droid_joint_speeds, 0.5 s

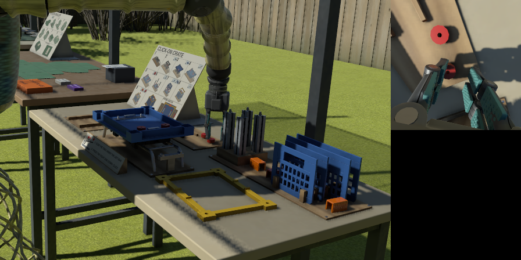R joints 94 15 54 75 -76 -58 1, 852 -24 45, 1 -1 -100, 80 -60 1, 38. Torso joints 705. Base. Camera -112 -1554 562, 48 83 -27, 87 -49 5

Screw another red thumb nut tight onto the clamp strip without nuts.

[0.02, 0.00, 0.02, 0.08, -0.03, -0.01, 0.08, 0.66, 0.000, 0.000, 0.000, 0.000]
